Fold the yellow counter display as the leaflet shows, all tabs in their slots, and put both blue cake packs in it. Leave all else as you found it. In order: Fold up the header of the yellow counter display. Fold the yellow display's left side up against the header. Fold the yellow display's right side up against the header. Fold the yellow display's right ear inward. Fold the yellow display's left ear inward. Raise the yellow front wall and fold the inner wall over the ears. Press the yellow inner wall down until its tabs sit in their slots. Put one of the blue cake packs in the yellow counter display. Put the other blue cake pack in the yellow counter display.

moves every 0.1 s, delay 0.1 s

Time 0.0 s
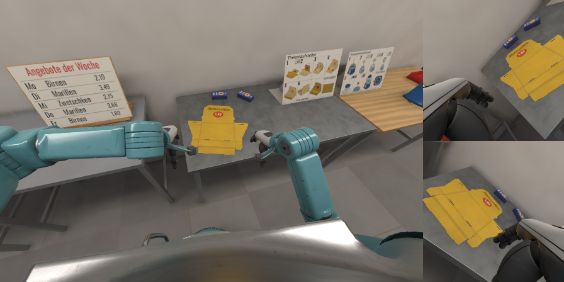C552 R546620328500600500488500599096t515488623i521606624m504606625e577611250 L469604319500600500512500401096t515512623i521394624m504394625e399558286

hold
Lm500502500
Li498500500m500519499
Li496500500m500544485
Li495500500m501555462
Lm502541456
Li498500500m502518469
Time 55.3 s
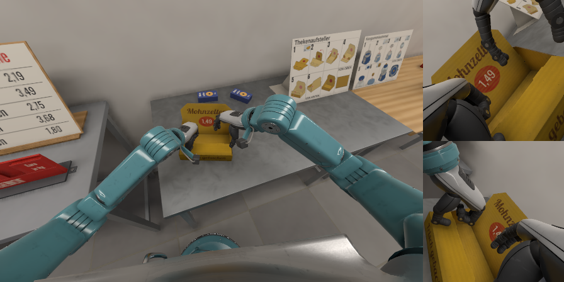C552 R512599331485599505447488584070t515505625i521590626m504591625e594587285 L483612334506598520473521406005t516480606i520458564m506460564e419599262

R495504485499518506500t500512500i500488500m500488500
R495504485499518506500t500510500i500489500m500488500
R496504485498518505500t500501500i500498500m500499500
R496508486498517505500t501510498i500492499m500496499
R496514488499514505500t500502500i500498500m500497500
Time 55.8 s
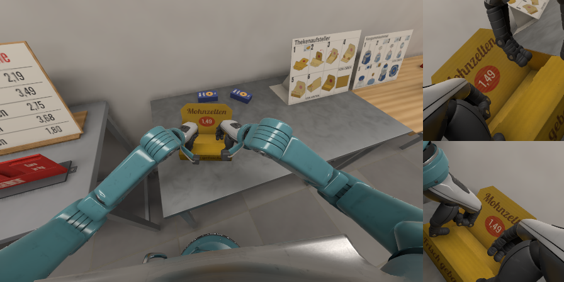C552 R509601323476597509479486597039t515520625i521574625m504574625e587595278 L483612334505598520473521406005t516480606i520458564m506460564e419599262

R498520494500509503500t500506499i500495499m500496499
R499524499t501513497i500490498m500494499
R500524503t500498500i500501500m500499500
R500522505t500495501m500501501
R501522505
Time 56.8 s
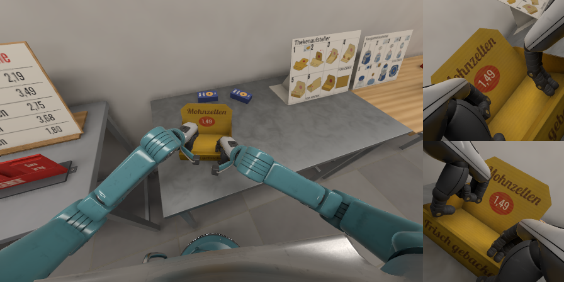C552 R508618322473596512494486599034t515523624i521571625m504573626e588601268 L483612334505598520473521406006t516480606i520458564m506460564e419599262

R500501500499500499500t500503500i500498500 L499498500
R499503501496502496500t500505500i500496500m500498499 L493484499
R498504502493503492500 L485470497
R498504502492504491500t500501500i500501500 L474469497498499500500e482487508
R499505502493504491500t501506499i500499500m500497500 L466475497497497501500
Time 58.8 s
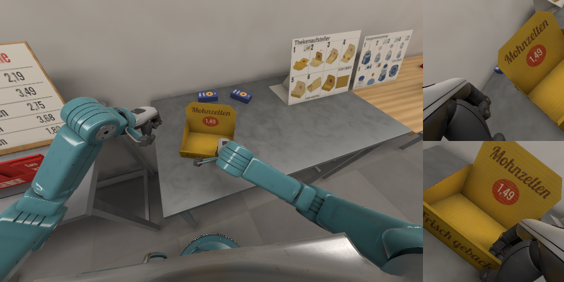C552 R508620321488599503514499599014t515534623i521563624m504564624e574603273 L454593331503599514480514403006t516480606i520458564m506460564e401589262

Rt502516494i499488496m500494498
Rt502517494i499488496m500494498
R499500499t502518494i499487496m500494498 L500500499
Rt502519493m500493497
Rt503521492i499485495m500492497
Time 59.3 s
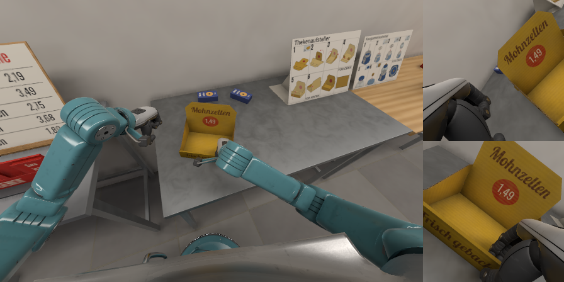C552 R508620320488599503514499599012t516535623i521561625m504563624e574603273 L454593331503599514480514403006t516480606i520458564m506460564e401589262

hold
Rt503522491i499484494m501492497
hold
Lt501501501
Lt503502503i500504508m500500502
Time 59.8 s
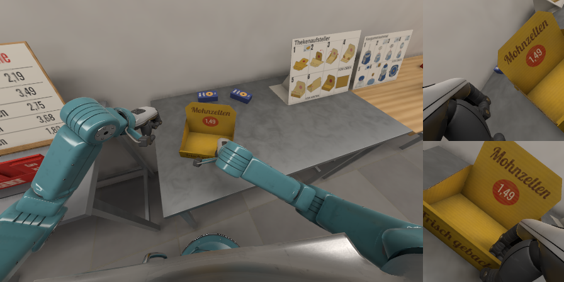C552 R508620320488599503514499599011t515535623i520561625m504562624e573603273 L454593331503599514480514403006t516480606i520458564m506460564e401589261

Lt499505508i500503534m499502516
Lt497514515i501478557m499481548
Lt497525514i502440551m499451556
Lt499525508i501434524m499439541
Li500457502m499456515
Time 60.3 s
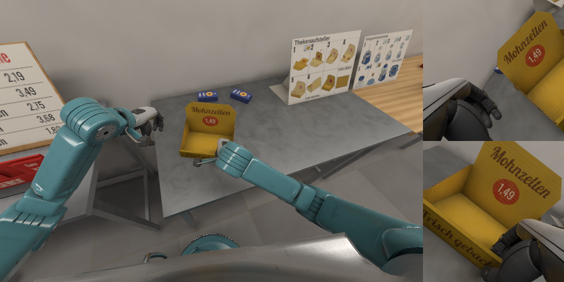C552 R508620320488599503514499599007t515538622i520559624m505560624e574603273 L454593331503599514480514403057t515500623i522423627m505432620e401589261

Ri500485494m500493497 Li499483497m500478501
Lt500503499m500488499
hold
hold
Rt501511497i500491497m500497500
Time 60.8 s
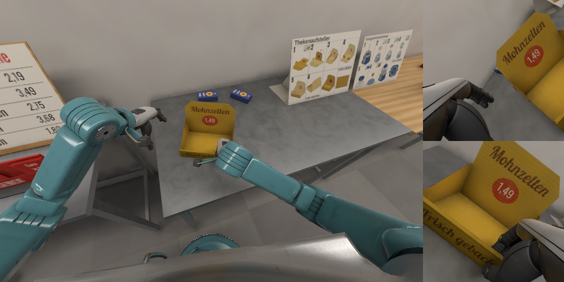C552 R508620320488599503514499599001t516541621i521556624m505558623e574603273 L454593331503599514480514403096t515512623i521396625m504395625e401589261

Rt501509498i500492497m500498500
hold
Rt501512496i499490496m500496498
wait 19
Rt502511496i499489496
hold
hold
hold
Ri500490496m500496499
Rt501505498i500495498m500498499
Rt500499500i499500500m500501500
Ri499501500
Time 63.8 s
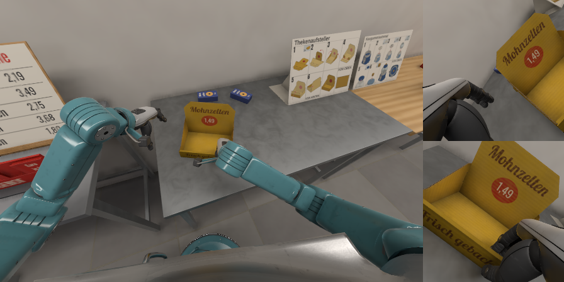C552 R508620320488599503514499599002t516540623i521556624m504558624e573603273 L454593331503599514480514403096t515512623i521396625m504394625e401589261

Rt500499500i500502500m500502500
Rt500498500i500502500m500502500
Rt500497500i500503500m500503500
Rt500497500i500503500m500503500
Rt500495500
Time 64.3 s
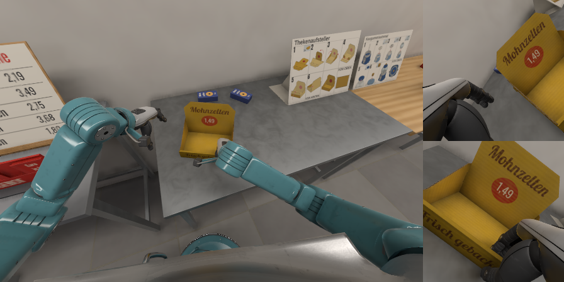C552 R508620320488599503514499599008t515537623i520560624m504561624e573603273 L454593331503599514480514403096t515512623i521396625m504394625e401589261

Rt500495501i500503501m500502501
Rt500495501
Rm500502501
Ri501501500
Rt500498500
hold
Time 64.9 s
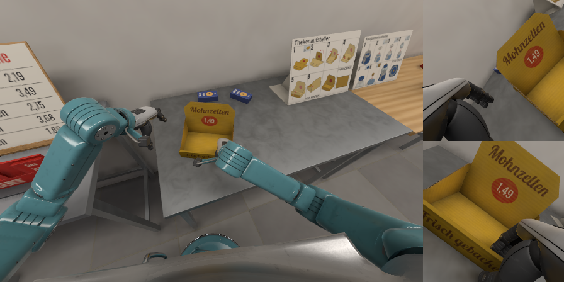C552 R508620320488599503514499599020t515530624i521564625m504565625e573603273 L454593331503599514480514403096t515512623i521396625m504394625e401589261

Ri500501500
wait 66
R500497500t500499500i500501500m500502500 L500499501
R500483500t500493500i500507500m500507500 L498498508499498500500
R501469501t500488500i500512500m500512500 L497497515499497500500
R506468506500502500500t500484500i500516500m500515500 L496497516500497500500
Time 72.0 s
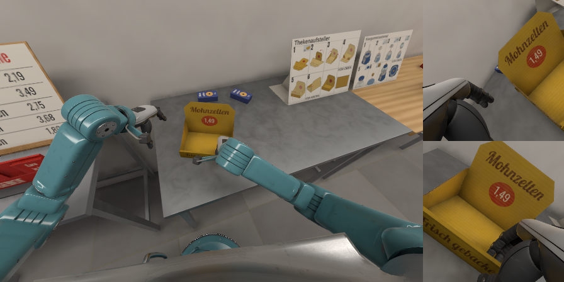C552 R508616320488599503514499599029t515525624i521569625m504569625e573603274 L453593333502599513482513403096t515512623i521396625m504394625e402589263

R510472511501504500500t500484500i500515500m500515500e505482527 L496498514500497500500
R512474513501505500500e526456549 L497497512500497500500
R520474519501508500500e536444550 L497497514500497500500
R530473527501511500500t500498500e533449535 L496497517500496501500
R533471531502513500500e527460521 L495497519499496501500
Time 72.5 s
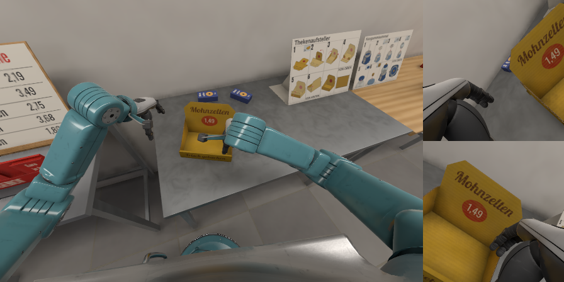C552 R517599330488599507526496596064t515507624i521586625m504586625e583582294 L451591342501599513488513401096t515512623i521396625m504394625e405586268

R534470533502513500500e522466514 L495496520499496500500
R533470533502513501500e519471510 L495496520500496500500
R533472533503512501500e516474507 L495496519500496500500
R531478537503512500500e515473506 L495496519500495500500
R528486541503512500500e510476506 L495496520500495500500
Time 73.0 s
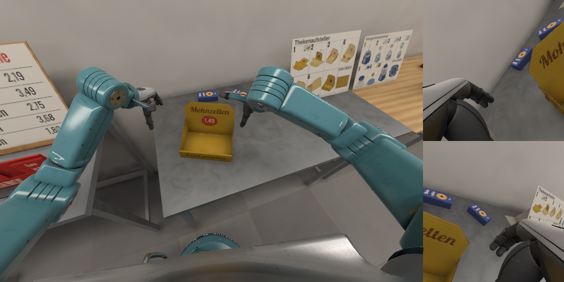C552 R533585346490599513546493588064t515507624i521586625m504586625e591569299 L449589351500599511495511401096t515512623i521396625m504394625e407583273

R519502544502510500500e502488504 L495496520500496500500
R510518545502507500500 L495497519500496500500
R502530544502504500500 L495496519500496500500
R498536542502503500500 L495497519500496500500
R498527529 L496498514500497500500
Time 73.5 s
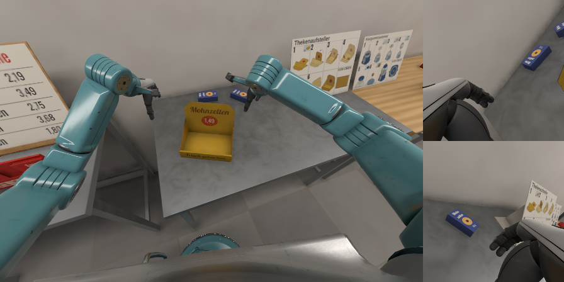C552 R540592369492598517558491581064t515507624i521586625m504586625e590564302 L446587362500599510503510401096t515512623i521396625m504394625e411579279

R498513512 L499499506
hold
hold
hold
hold
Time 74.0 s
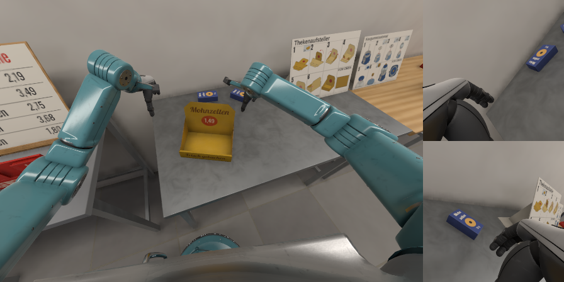C552 R540597375492598518559490580064t515507624i521586625m504586625e587566302 L445587364499599510505510401096t515512623i521396625m504394625e413577281

Le497497501
Le487489501
Le478479502
L500499500e476474502
Le478472502
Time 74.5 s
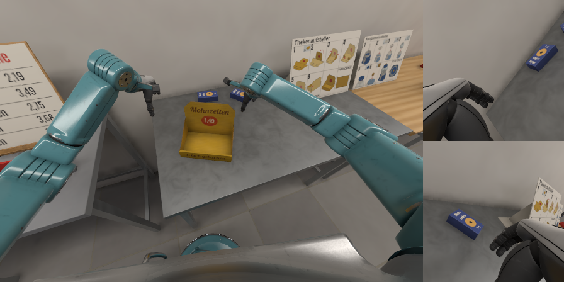C552 R540597375492598518559490580064t515507624i521586625m504586625e587566302 L445587364499599510505510401096t515512623i521396625m504394625e408573282

Le480470501
Le482469501
Le485469501
Le488469501
Le490468501
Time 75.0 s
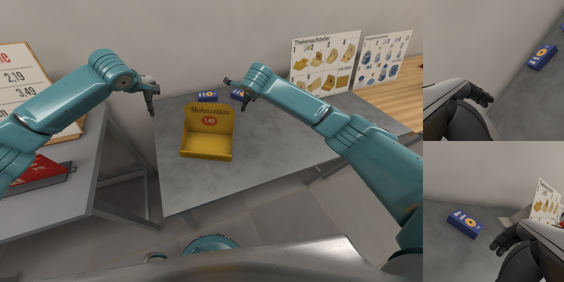C552 R540597375492598518559490580064t515507624i521586625m504586625e587567302 L446587364499599510505511401096t515512623i521396625m504394625e398557282

Le493469501
Le495469501
Le497468501
L500500500e499468501
Le502468501
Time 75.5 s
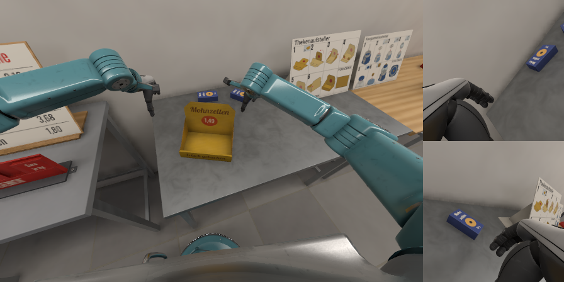C552 R540597375492598518559490580064t515507624i521586625m504586625e587566302 L445587364499599510505511401096t515512623i521396625m504394625e394540283

Le505467501
Le507468501
Le507475501
L499500500
hold
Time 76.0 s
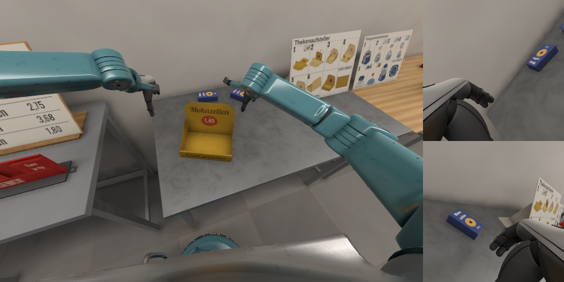C552 R540597374492598518559490580064t515507624i521586625m504586625e587566302 L445587364499599510505511401096t515512623i521396625m504394625e397524283

hold
hold
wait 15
B501497501
B506489502
L501500501 B513478504
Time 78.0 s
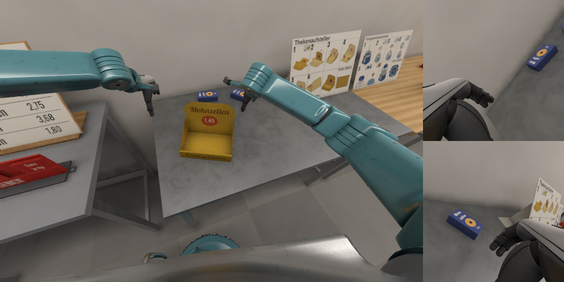C552 R540597375492598518559490580064t515507624i521586625m504586625e587566302 L445587364499599510505510401096t515512623i521396625m504394625e397523283

B519467506
B524458508
B527452510
B529449511
B530448511
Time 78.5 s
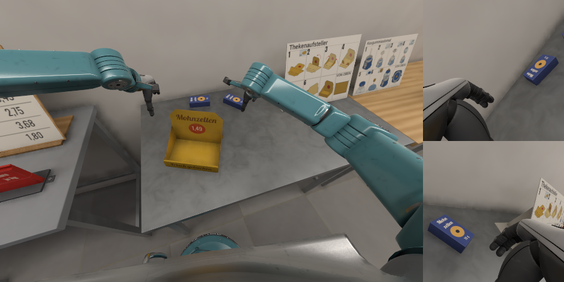C552 R540597375492598518559490580064t515507624i521586625m504586625e587566302 L445587364499599510505510401096t515512623i521396625m504394625e397524283

B529450510
B526455509
B521462507
B516471506
B510482504
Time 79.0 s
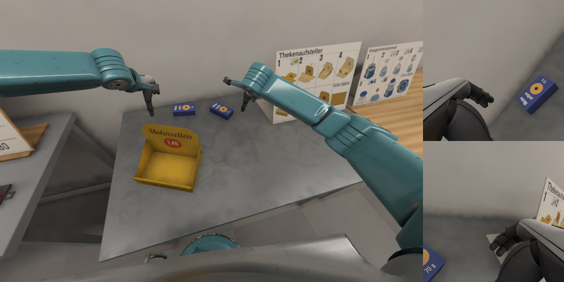C553 R540597374492598518559490580064t515507624i521586625m504586625e586566302 L445587364499599510505510401096t515512623i521396625m504394625e396523283

hold
hold
hold
hold
hold
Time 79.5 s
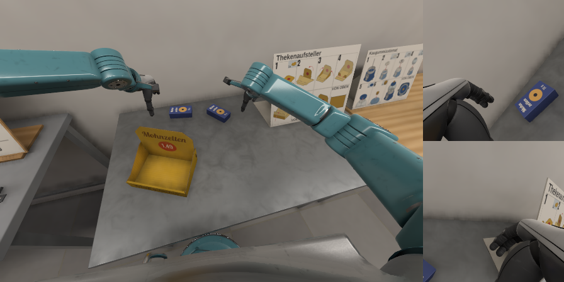C552 R540597375492598518559490580064t515507624i521586625m504586625e587566302 L445587364499599510505510401096t515512623i521396625m504394625e397523284

hold
hold
hold
hold
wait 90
L509510514t500491502i500503501m500503500
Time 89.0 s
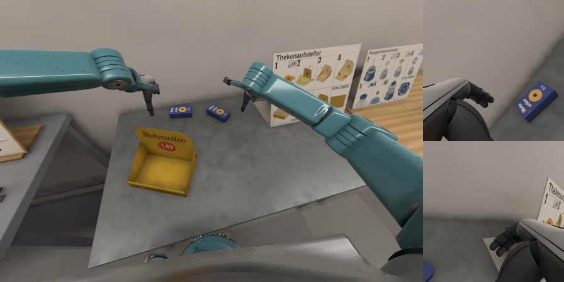C552 R540597374492598518559490580064t515507624i521586625m504586625e587566302 L445587364499599510505510401096t515512623i521396625m504394625e397523283

L519519528500499500500i500505501m500505500
L524524534500498500500i500504500m500505500
L524524534m500505500
L523523534501499500500m500505500
L522524533501499500500
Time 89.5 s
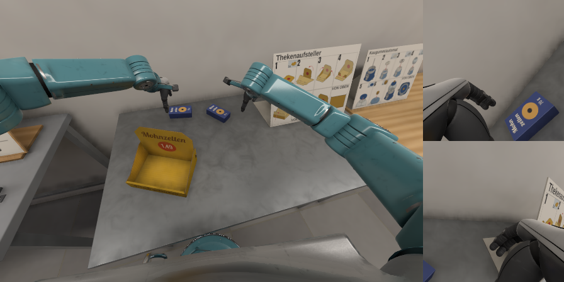C552 R540597374492598518559490580064t515507624i521586625m504586625e587566302 L455597379499600510507510401086t515503625i520404627m504400625e411531293

L518529526501499500500t500498500i501493498m500501500
L512531518501499500500t500491501i500498499m500502500e534524507
L506521509t501500500i500497498m500501500
Lt500502499
hold
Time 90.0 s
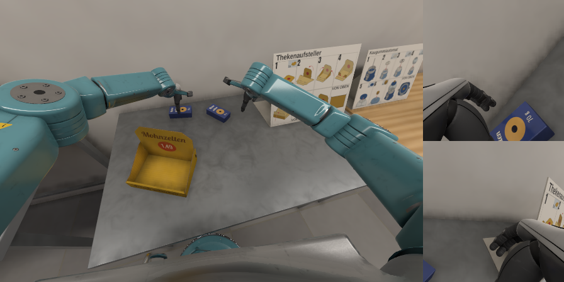C552 R540597374492598518559490580064t515507624i521586625m504586625e587566302 L462609388499599510508510401080t515499625i520405627m504404625e430543298

Lt500502500
L500502500t500498500i501498498m500503500
L500510501t500494500i501502498m500505500
L500518500t500495500i501492498m500505500
L500522500i500497499m500502500
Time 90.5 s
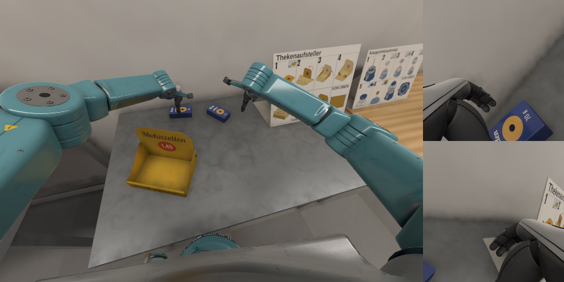C552 R540597374492598518559490580064t515507624i521586625m504586625e587566302 L462612389499599510508510401076t515498624i521406626m504407625e430544298

L500521500t500489501i500505501m500504500
L500513500t500499500i500506500m500502500
hold
Li500501499
Li500503499
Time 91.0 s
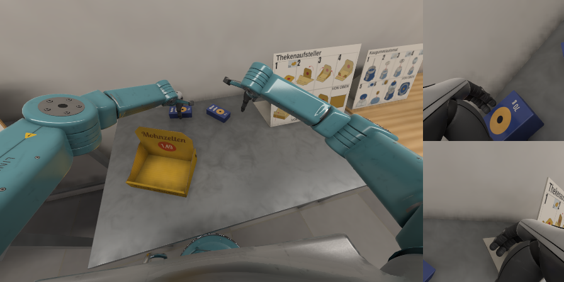C552 R540597374492598518559490580064t515507624i521586625m504586625e587566302 L462619389499599510508510401071t515495625i521406626m504411625e433550298

Lt500498500i500504500m500502500
Lt500495500i500505500m500505500
Li500506500
Lt500496500m500505500
Lt500496500i500505500m500505500
Lt500496500i500505500m500505500
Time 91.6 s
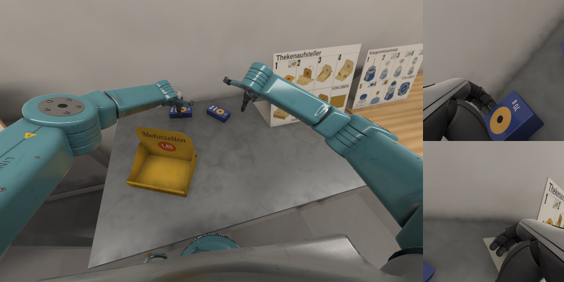C552 R540597374492598518559490580064t515507624i521586625m504586625e587566302 L462619389499599510508510401061t515491624i521415625m505416625e433550298

Lt500496500i500505500m500505500
Lt500496500i500505500m500505500
Lt500501500i500505500m499500500
Li500501500
Lt500493500i500503500m500502500
Lt501486499i500506499m500505499
Lt501482498i500509499m500506499
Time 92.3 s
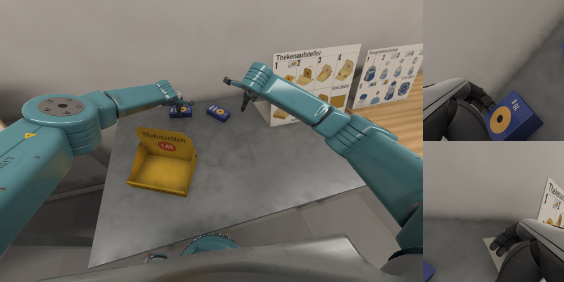C552 R540597374492598518559490580064t515507624i521586625m504586625e587566302 L462619389499599510508510401054t515490624i521421625m504420625e433550298

hold
Lt501483498i499511499m500507499
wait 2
L500482499500501500500
L498464496500503500500
L495459488500509500500e467467497
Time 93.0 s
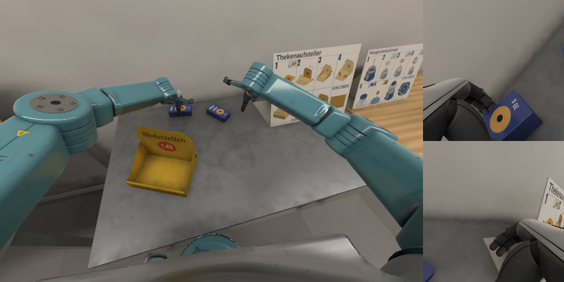C553 R540597374492598518559490580064t515507624i521586625m504586625e587566302 L462614388499599511507511401050t515487624i521422626m504422625e431548297

L493466478500514500500
L491472473499517500500
L490476472499519500500
L491479473499519500500
L491480473500519499500
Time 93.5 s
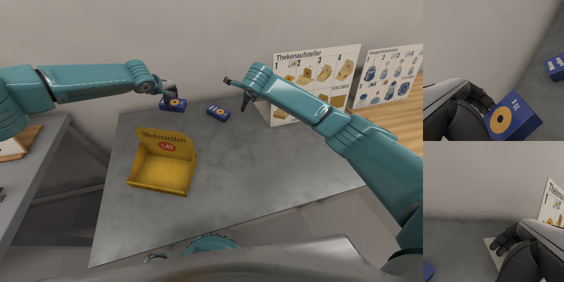C552 R540597374492598518559490580064t515507624i521586625m504586625e587566302 L458598376501599511480511403050t516487624i521422626m504422625e411534293

L491480473500519499500
L491479474499519500500e473487480
L491479474499519500500
L491480474499519500500
L491481474499519500500
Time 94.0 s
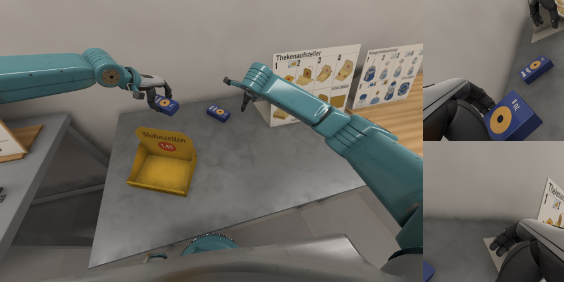C552 R540597375492598518559490580064t515507624i521586625m504586625e587566302 L453587362505599510448511415050t516487624i521422626m504422625e395528283

L491480474499520500500t499483498
L491480474499520500500
L491480473500519499500
L490480472500519499500
L489480470499519500500
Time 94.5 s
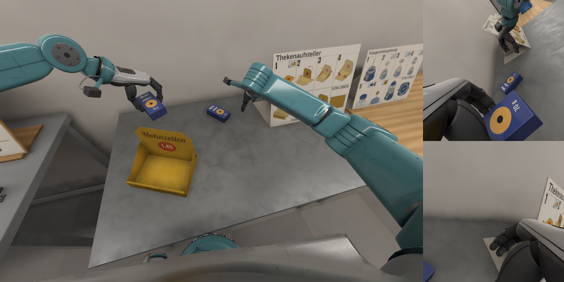C552 R540597375492598518559490580064t515507624i521586625m504586625e587566302 L448576348508599507422511438050t514487624i521422626m504422626e385529273

L487481466499519500500
L484484460499518500500e483499476
L479489455499516500500e481499470
L477495453499513500500
L478503451499512500500t502483498
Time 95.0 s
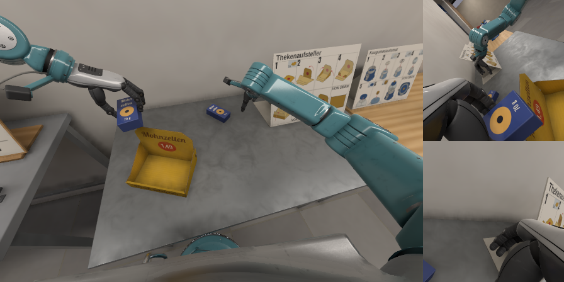C552 R540597375492598518559490580064t515507624i521586625m504586625e587567302 L439568328509599505407510465050t514487624i521422626m504422626e376529261

L483512453499513500500
L495522464499515500500
L508531476499518500500
L518537489499519500500
L525540497499519500500e511510528
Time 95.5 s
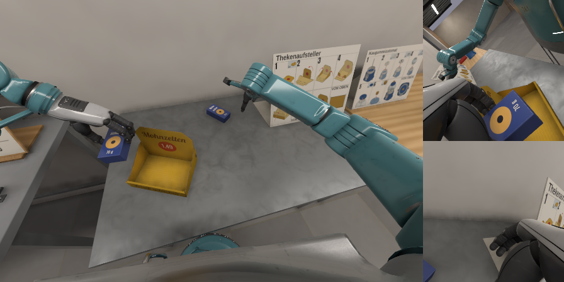C552 R540597375492598518559490580064t515507624i521586625m504586625e587567302 L437579309510599502401510491050t515487624i521422626m504422626e370535249

L527542501499518500500e514511532
L525542501500516500500e515514529
L517540501500511500500e512517520
L508536500500505500500e508514512
L502522500
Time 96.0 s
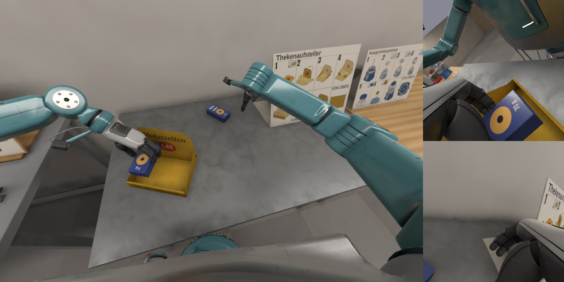C552 R540597375492598518559490580064t515507624i521586625m504586625e587566302 L448600309510599498402510518050t515487624i521422626m504422626e376542263

L500507501
L500500500
hold
L500502500
L501511500
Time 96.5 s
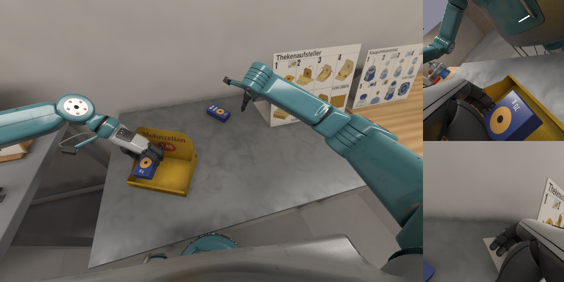C552 R540597374492598518559490580064t515507624i521586625m504586625e587566302 L448604309510599498402510518050t515487624i521422626m504422626e377544264

L501520499
L500525499
L500525500
L500520500
L500514500
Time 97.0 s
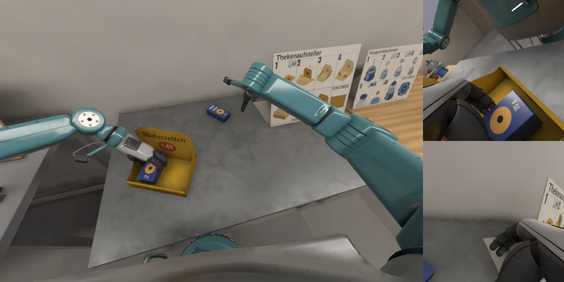C552 R540597374492598518559490580064t515507624i521586625m504586625e587566302 L449615309510599498402510518050t515487624i521422626m504422626e378548265

L500508500
hold
hold
R492502503499500499500t500498500i500502500m500502500 L500502500500501500500t501487499i500508499m500505499
R485504506498501498500t500493500i500508500m500508500 Lt500496500i500503500m500502500
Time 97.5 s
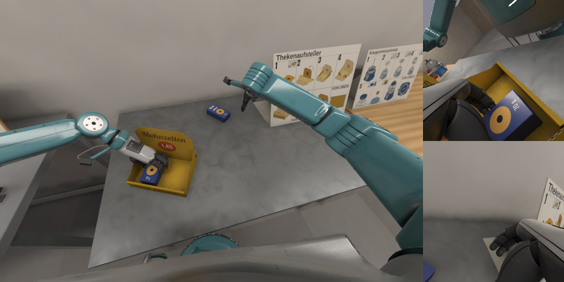C552 R539597375492598518559490580064t515507624i521586625m504586625e587566302 L449618309510599498402510518050t515487624i521422626m504422626e379550265

R481504508498501497500t500491500i500510500m500510500 Lt500501500i500499500m500499500
R481504508 Lt500501500i500499500
R481504507499500498500 Lt500502500i500498500m500498500
R481504507498501497500 L500499500t500502500i500498500m500498500
R481504507498501497500 L500493500t500505500i500493500m500493500
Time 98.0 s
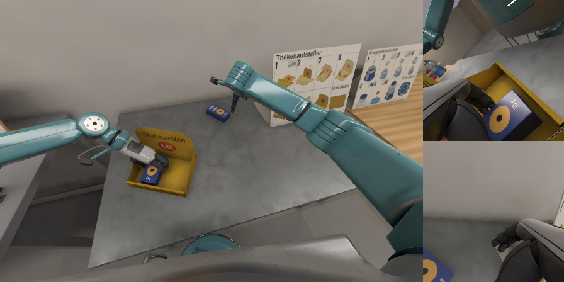C552 R530599378496599515560490580083t515498624i521596625m504596625e575566306 L449618309510599498402510519055t515490625i521419626m503419626e379550265

R481504507499500498500 L500485500500499500500i500494500m500494500e497490498
R482504507499500498500 L500469501500497499500t500502500e495483496
R482504507498501497500 L497456503500494499500
R481504508 L485460503500489499500t500499500
R481504507499501498500 L472472501500485499500m501500500
